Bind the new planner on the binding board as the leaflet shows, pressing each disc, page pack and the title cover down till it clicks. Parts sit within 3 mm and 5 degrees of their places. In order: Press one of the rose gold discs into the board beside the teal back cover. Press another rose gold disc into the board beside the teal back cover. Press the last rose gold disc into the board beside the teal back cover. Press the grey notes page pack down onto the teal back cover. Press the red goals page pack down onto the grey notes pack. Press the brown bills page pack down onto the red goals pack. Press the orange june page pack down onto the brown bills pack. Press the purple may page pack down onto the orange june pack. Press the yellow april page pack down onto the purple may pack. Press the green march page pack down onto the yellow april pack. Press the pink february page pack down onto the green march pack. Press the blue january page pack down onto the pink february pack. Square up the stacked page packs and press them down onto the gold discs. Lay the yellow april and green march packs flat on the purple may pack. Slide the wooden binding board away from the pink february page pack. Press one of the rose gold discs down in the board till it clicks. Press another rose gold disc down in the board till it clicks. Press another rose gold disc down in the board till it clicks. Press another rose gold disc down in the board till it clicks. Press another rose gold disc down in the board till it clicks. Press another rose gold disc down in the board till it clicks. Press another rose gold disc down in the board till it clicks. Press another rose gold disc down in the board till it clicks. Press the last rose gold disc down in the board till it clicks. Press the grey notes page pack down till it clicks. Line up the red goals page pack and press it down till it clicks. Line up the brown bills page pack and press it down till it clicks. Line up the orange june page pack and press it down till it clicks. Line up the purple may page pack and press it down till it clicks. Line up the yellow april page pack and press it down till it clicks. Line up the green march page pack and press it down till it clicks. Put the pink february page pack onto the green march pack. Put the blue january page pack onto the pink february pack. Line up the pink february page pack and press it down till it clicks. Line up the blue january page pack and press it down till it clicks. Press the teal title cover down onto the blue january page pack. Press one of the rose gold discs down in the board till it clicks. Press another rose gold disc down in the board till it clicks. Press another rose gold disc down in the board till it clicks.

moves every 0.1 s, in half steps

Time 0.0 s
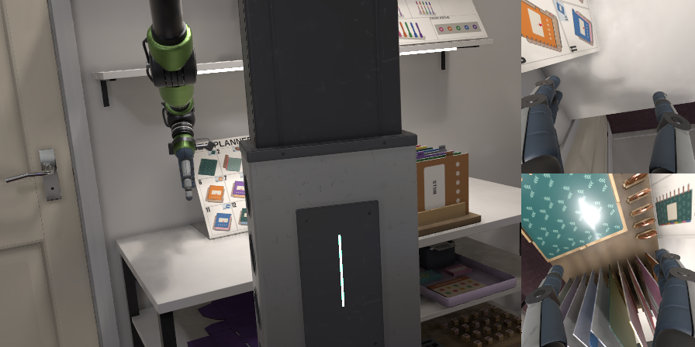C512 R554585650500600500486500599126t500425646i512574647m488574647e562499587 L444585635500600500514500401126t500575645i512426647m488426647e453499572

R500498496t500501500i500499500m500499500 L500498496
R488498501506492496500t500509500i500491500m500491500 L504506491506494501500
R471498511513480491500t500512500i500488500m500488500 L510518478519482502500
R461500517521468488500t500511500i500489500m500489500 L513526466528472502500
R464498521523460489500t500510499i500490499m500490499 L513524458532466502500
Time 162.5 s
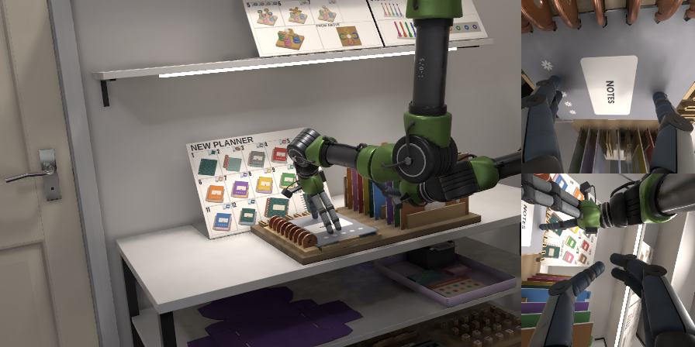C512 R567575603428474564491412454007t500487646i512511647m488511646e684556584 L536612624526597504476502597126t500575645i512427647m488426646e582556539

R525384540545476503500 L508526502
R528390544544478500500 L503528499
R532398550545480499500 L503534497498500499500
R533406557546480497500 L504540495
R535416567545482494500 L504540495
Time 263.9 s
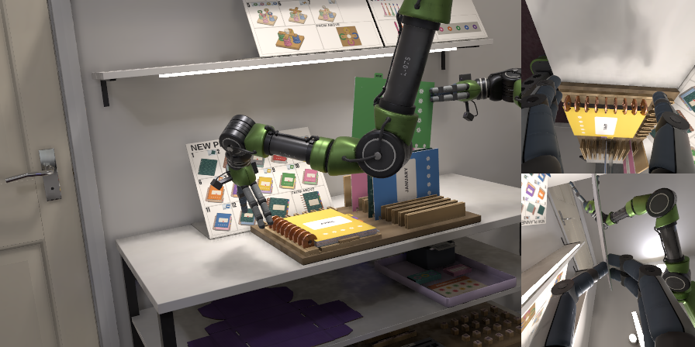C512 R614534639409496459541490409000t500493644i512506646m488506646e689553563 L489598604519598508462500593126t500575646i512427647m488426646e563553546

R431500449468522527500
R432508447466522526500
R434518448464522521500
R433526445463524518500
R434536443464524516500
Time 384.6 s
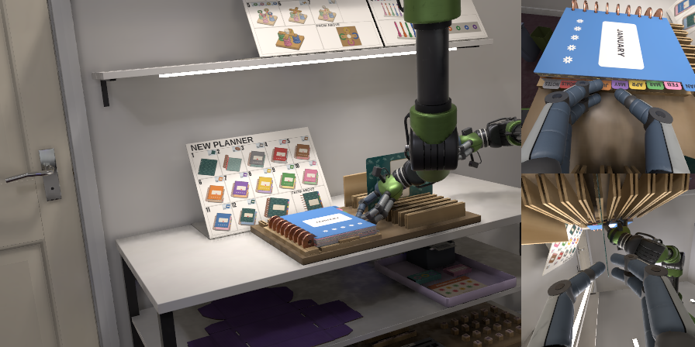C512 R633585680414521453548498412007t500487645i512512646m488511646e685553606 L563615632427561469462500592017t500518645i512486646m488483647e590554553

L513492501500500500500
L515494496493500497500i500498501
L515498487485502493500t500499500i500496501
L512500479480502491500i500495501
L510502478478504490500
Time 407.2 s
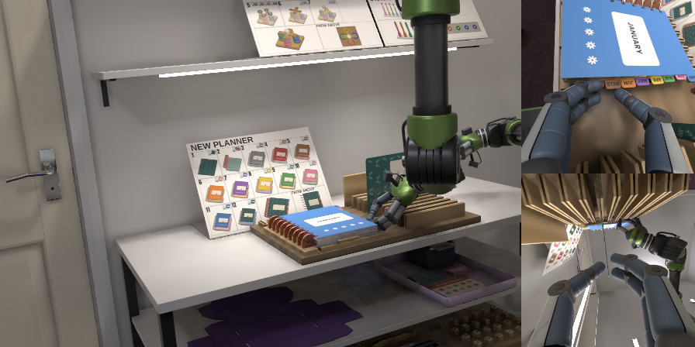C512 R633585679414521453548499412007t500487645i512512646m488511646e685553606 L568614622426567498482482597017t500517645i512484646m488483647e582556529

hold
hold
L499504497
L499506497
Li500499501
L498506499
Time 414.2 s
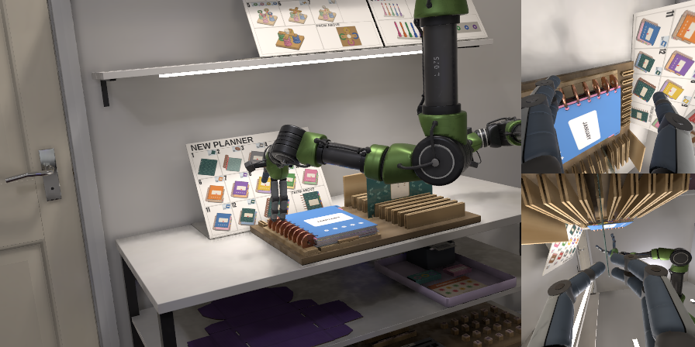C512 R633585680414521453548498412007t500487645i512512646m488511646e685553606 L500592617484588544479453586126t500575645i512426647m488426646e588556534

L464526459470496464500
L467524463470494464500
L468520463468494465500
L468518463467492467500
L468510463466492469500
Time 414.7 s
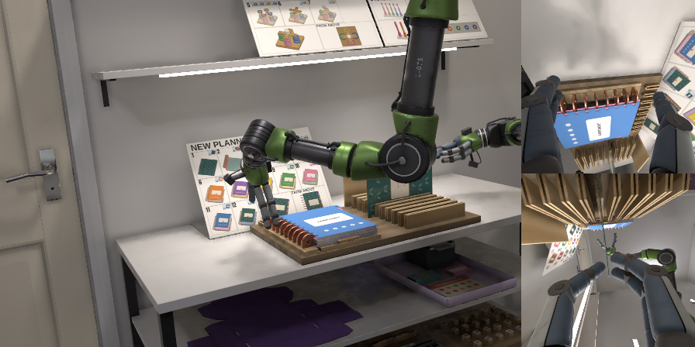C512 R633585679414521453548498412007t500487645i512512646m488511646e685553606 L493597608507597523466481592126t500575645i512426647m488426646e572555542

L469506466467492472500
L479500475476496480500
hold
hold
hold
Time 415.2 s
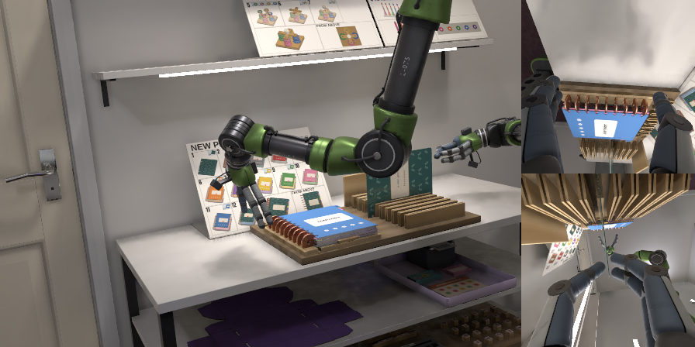C512 R632585680414521453548498412007t500487645i512512646m488511646e685553606 L489598603520598508462501592126t500575645i512426647m488426646e563552546

hold
hold
hold
L508500517498498504500t500491500i500509500m500509500
L517502539498498510500t500492502i500503501m500503501
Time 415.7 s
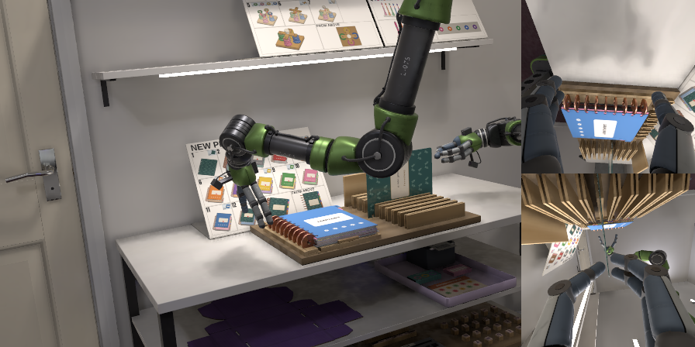C512 R632585679414521453548498412007t500487645i512512646m488511646e685553606 L490598605519598508461500592123t500570646i512431647m488431647e563553546

L531504571494498517500t500485504i500511503m500511503
L541506594493498521500t500496500i500504500m500504500
L546506607489496524500t500499498i500502499m500502499
L545508604490496522500i500499498m500500498
L539514582494496517500t500500499i500502499m500502499
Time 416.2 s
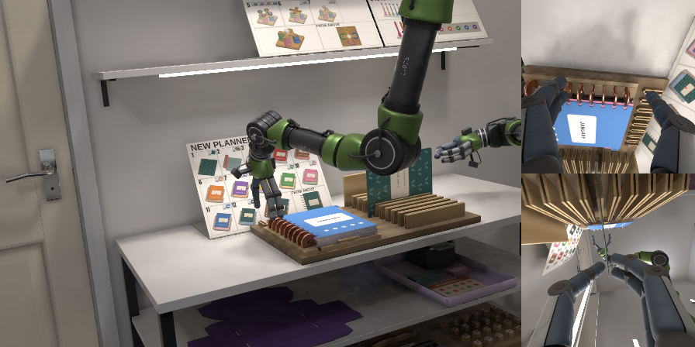C512 R633585680414521453548498412007t500487645i512512646m488511646e685553606 L498600625504600501459501591112t500564646i512435647m488436647e567553551

L530520554497498512500t500493501i500505501m500505501
L523522526t500478502i500516502m500515502
L515516511t500497500i500502500m500502500
L508510502t500507499i500497499m500497499
hold
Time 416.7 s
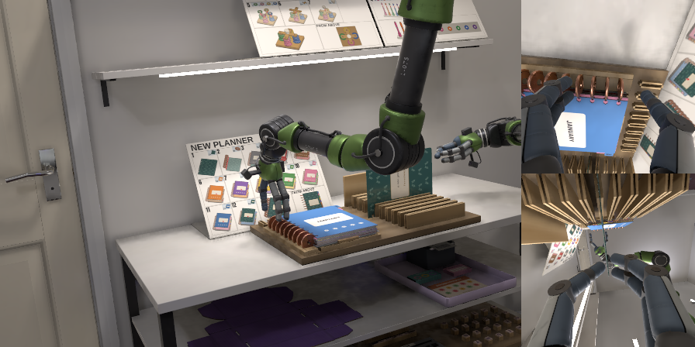C512 R633585679414521453548499412007t500487645i512512646m488511646e685553606 L501604630500600500459500591102t500559646i512440648m488441647e569553552

Li500496499
hold
L501498498
Lt500505500i500495500m500494500
L500500500t500507500i500493500m500493500
L498504504
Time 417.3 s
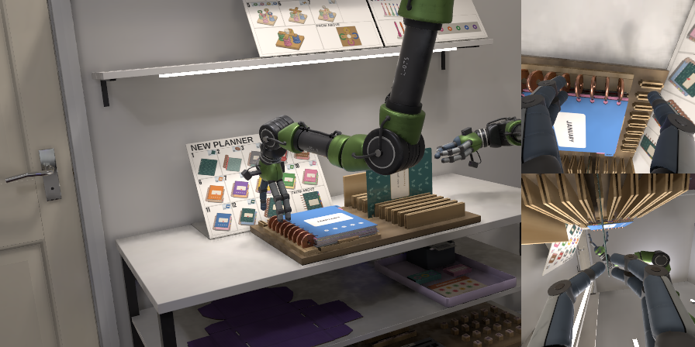C512 R633585679414521453548498412007t500487645i512512646m488511646e685553606 L501604630500600500459500591119t500568646i512432647m488433647e569553552

L499506506
L499506506
hold
hold
hold
L501500503502504501500t500502500i500498500m500497500
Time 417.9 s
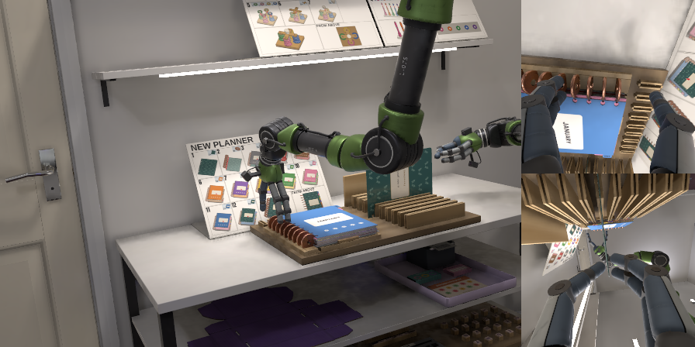C512 R633585680414521453548498412007t500487645i512512646m488511646e685553606 L501605631500600500459500591122t500570646i512431647m488431647e568553553

L502500505501508503500
hold
L501502503t500501500
L500506500
L501512498
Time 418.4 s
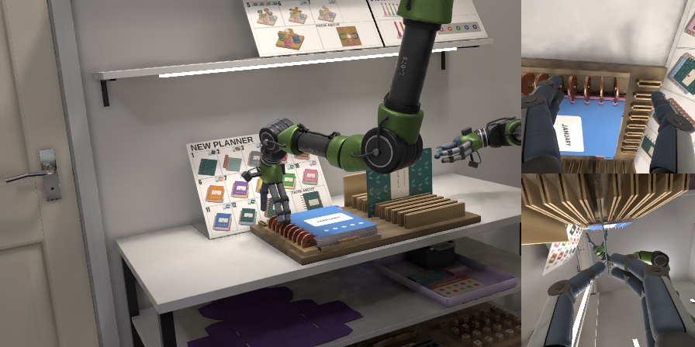C512 R633585680414521453548498412007t500487645i512512646m488511646e685553606 L501606632499600500462499593126t500573646i512429647m488428647e568553553

L499518497
L501524498
L501526498
L501524498
L501518498
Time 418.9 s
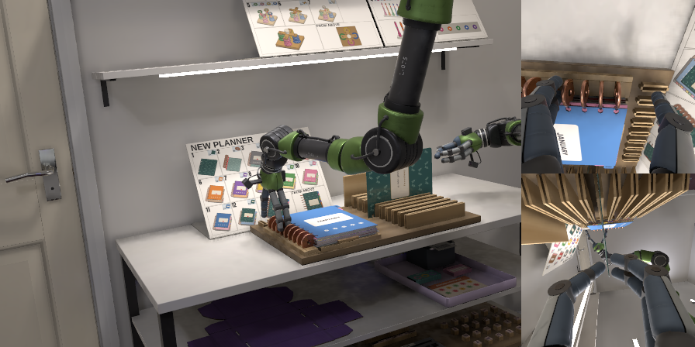C512 R633585680414521453548498412007t500487645i512512646m488511646e685553606 L501611632499600500462500593126t500573646i512429647m488428647e568553553

L501514498
hold
hold
L501500498
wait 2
L503500499501500498500
L506500501
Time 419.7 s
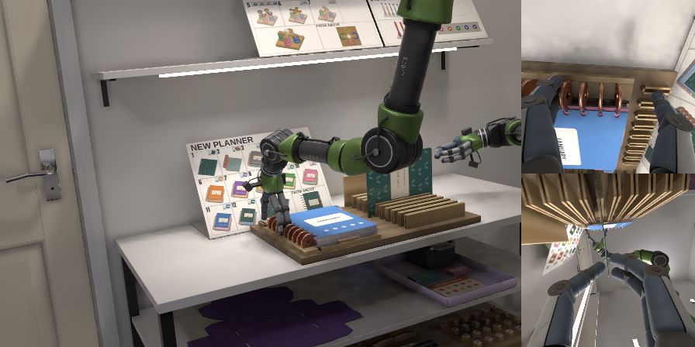C512 R633585680414521453548498412007t500487645i512512646m488511646e685553606 L501613632499600500462500593126t500573646i512429647m488428647e568553553

L508500502
L508498502
L506498501
L504498500498500499500
Lm500501499
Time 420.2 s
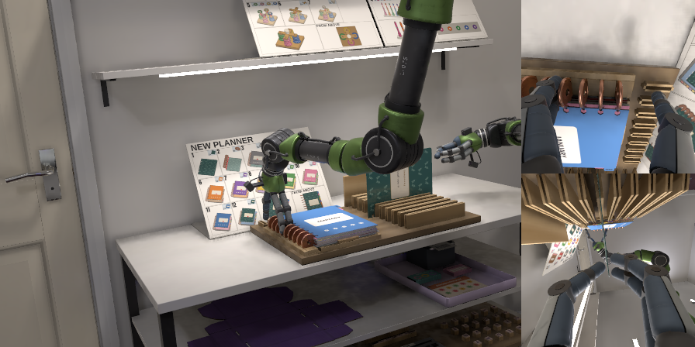C512 R633585680414521453548498412007t500487645i512512646m488511646e685553606 L503613633500600500462500593126t500573646i512429647m488428647e568553553

hold
hold
L503498499
L504498500
L506498501
L506498501
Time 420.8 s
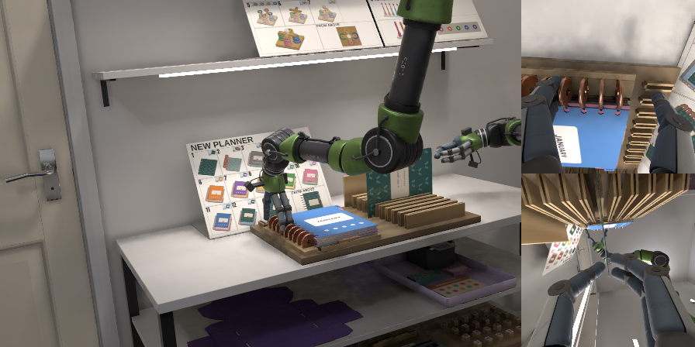C512 R633585679414521453548498412007t500487645i512512646m488511646e685553606 L503613633500600500463500593126t500573646i512429647m488430646e568553554

L506498501m500499501
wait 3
L504496500
hold
L503494499
L503492499
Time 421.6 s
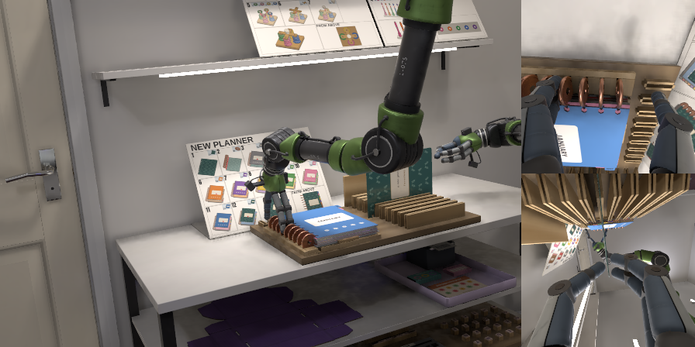C512 R632585679414521453548498412007t500487645i512512646m488511646e685553606 L503612633500600500463500593126t500573646i512429647m488429647e568553553

L503490499m500499499
hold
L504492500
Lm500498499
L504496500
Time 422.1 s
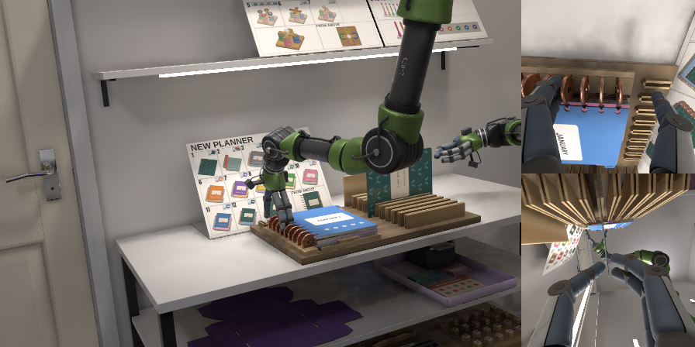C512 R632585679414521453548498412007t500487645i512512646m488511646e685553606 L503611633500600500463500593126t500573646i512429647m488429647e569553553

hold
hold
L504496500
L503492499
L503490499
L503490499
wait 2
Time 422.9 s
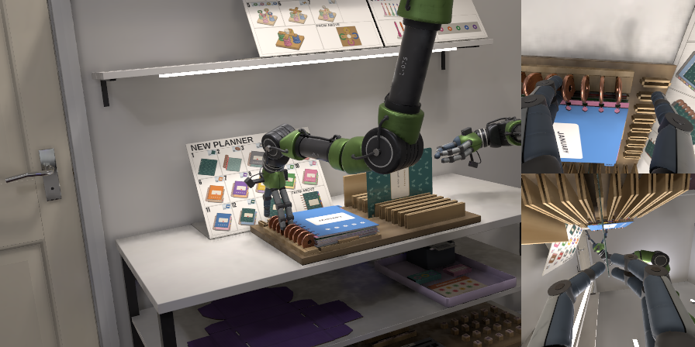C512 R633585679414521453548498412007t500487645i512512646m488511646e685553606 L503610633500600500463500593126t500573646i512429647m488428646e569553553

hold
Lm500499500
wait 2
L499498497
L494500493501498498500
L491504491505498489500
L488508492509500480500m500501500
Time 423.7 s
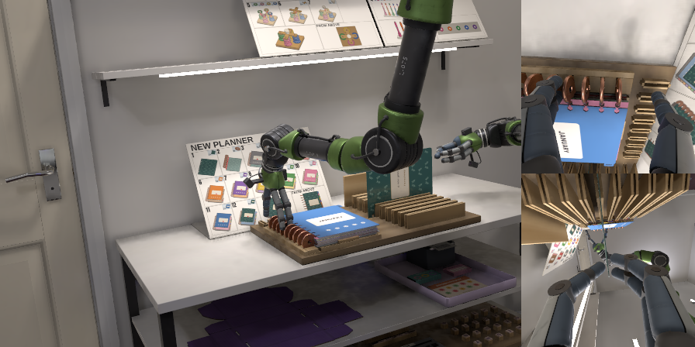C512 R633585680414521453548498412007t500487645i512512646m488511646e685553606 L503610633502600500463500593126t500573646i512429647m488428646e568553553

L490510493513500471500
L491512496514500469500
L495512496513500466500
L499508497512500468500
L503504499510500478500
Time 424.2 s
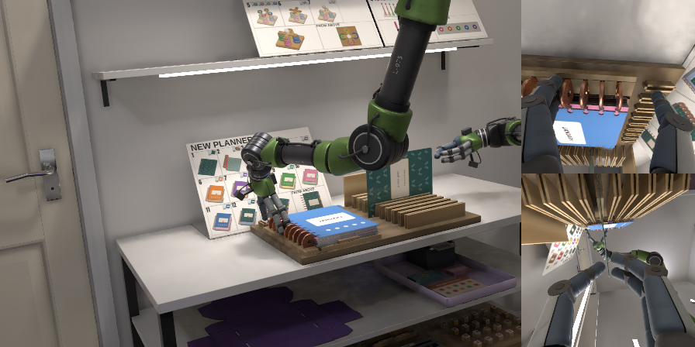C512 R633585680414521453548498412007t500487645i512512646m488511646e685553606 L502613632524597509463500593126t500573646i512429647m488429647e561550556

L506500501
L506500501
L508500502
hold
hold
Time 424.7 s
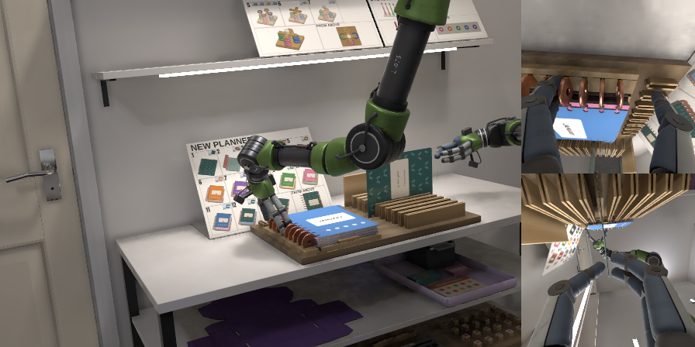C512 R633585679414521453548499412007t500487645i512512646m488511646e685553606 L503613633529595512463500593126t500573646i512429647m488429646e560550556

hold
L503498499501500498500
L503498499503500495500
L501498498505500485500
L501498498510498474500
L501498498514498465500
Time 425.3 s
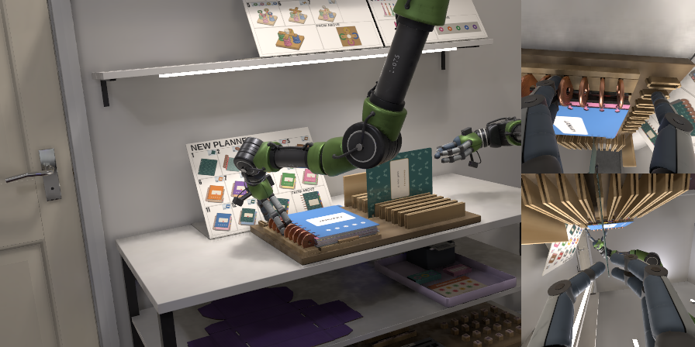C512 R633585679414521453548498412007t500487645i512512646m488511646e685553606 L503613633536592514463500593126t500573646i512429647m488429646e557549557

L501496498515498463500
L504496500513500466500
L506494501512498475500
L506494501508498484500m500500501
hold
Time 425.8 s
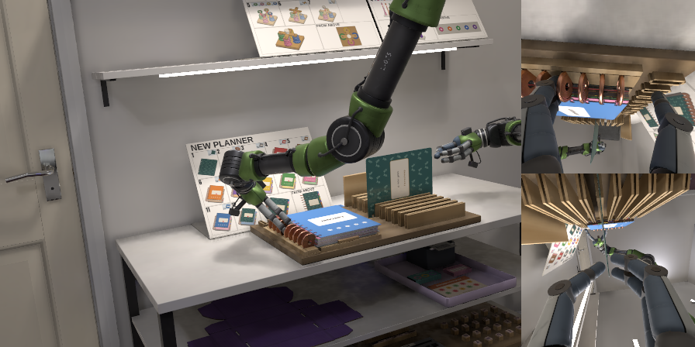C512 R632585679414521453548498412007t500487645i512512646m488511646e685553606 L504613633555580522462500593126t500573646i512429647m488429647e550546558

hold
hold
L498498499493500515500
L498496499489500528500m500500499
L498494499483500541500
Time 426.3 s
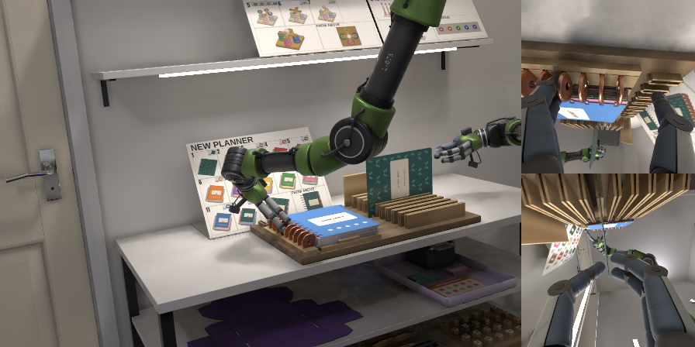C512 R632585679414521453548498412007t500487645i512512646m488511646e685553606 L503612633548585519463500593126t500573646i512429647m488429647e552547558

L499494497483500543500
L499496497482500544500
L501500498483500543500
L503502499482500544500
L504500500483500543500
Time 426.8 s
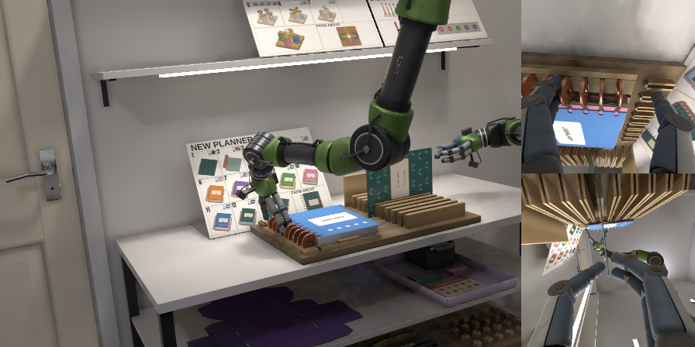C512 R633585679414521453548498412007t500487645i512512646m488511646e685553606 L502613633518598507462500593126t500573646i512429647m488429646e562551555

L506498501484500539500
L508498502488500532500
L510498502493500521500
L509498504
L510500502
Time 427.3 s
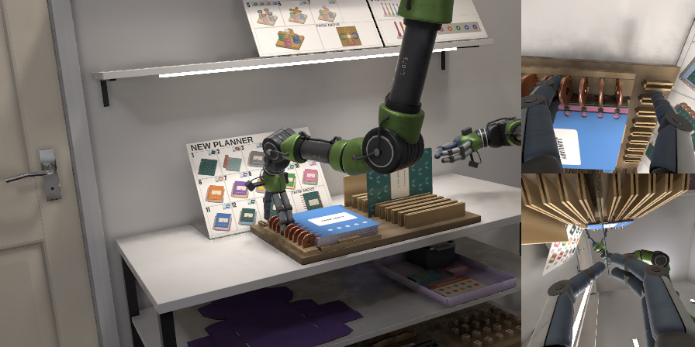C512 R633585680414521453548498412007t500487645i512512646m488511646e685553606 L503612633500600500462500593126t500573646i512429647m488429646e569553553

L512500503
L512500503
L512498503
hold
L506498501m500500501
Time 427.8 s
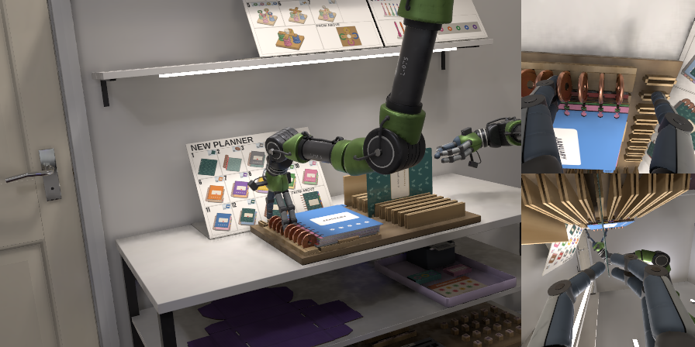C512 R632585679414521453548498412007t500487645i512512646m488511646e685553606 L505613634500600500463500593126t500573646i512429647m488429646e569553553

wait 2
Lm500501500
hold
L504500500
hold
L504496500
L504494500
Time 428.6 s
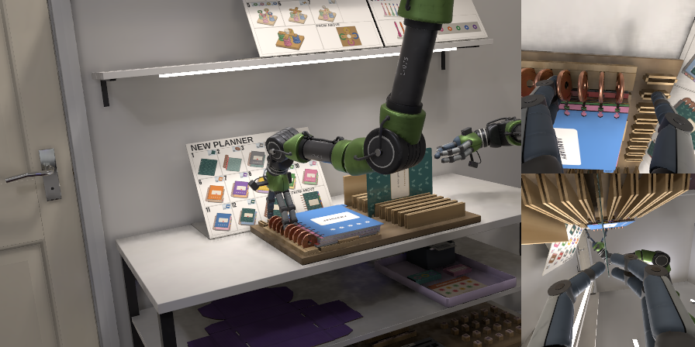C512 R633585679414521453548498412007t500487645i512512646m488511646e685553606 L506613634500600500463500593126t500573646i512428647m488429647e570553553

L506494501
L510496502
L512498503
L511498505
L505498503
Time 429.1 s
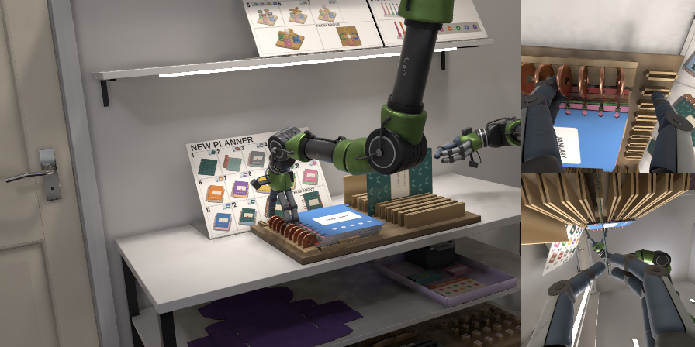C512 R633585679414521453548498412007t500487645i512512646m488511646e685553606 L507612635500600500463500593126t500573646i512428647m488429647e570553553

L500498500
Lm500499500
L499498497
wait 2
L501502498m500500499
L501504498
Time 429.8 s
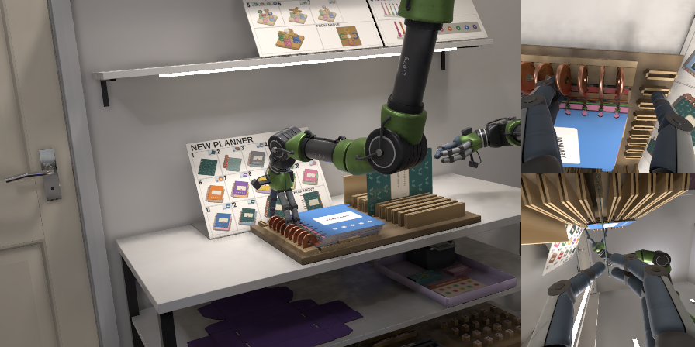C512 R633585680414521453548498412007t500487645i512512646m488511646e685553606 L507612635500600500462500593126t500573646i512428647m488429647e570553553

L501508498
L501508498
L497506497i500501500
L495506496m500500501
L492504494
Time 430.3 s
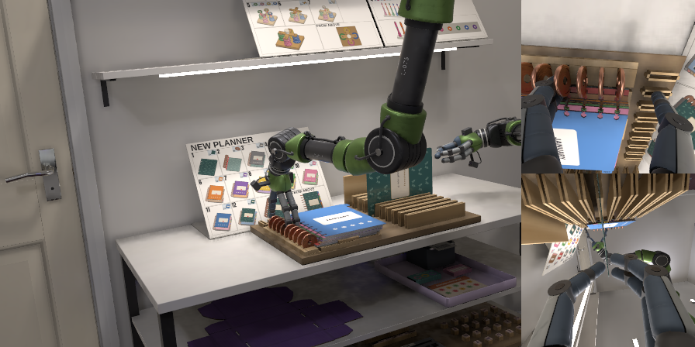C512 R633585679414521453548499412007t500487645i512512646m488511646e685553606 L507613635500600500462501593126t500573646i512428646m488428646e570553553

L490504493m500501501
L491504491i500502501
L491504491m500503501
L492502494
Li500502501m500504502
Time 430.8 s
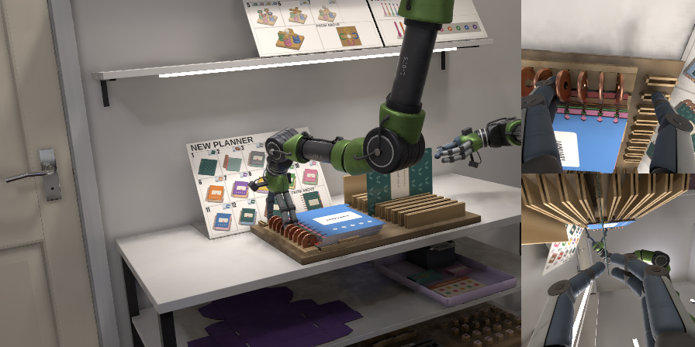C512 R633585680414521453548499412007t500487645i512512646m488511646e685553606 L505613634501600499462501592126t500573646i512428646m488426646e569553554

L497502497i500502501
hold
Lm500503501
Lm500503501
L499496497i500503501m500503501
L501490498m500503501
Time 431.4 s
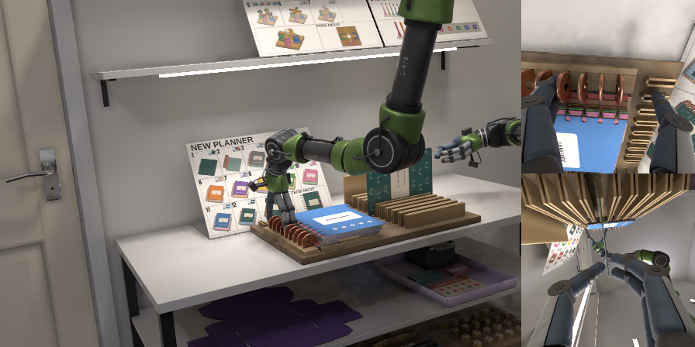C512 R633585679414521453548499412007t500487645i512512646m488511646e685553606 L505613634500600500462500593126t500573646i512429647m488429647e569553553

L506490501
L512492503
L515494505m500500499
L515496505i500501500m500499499
L510498502
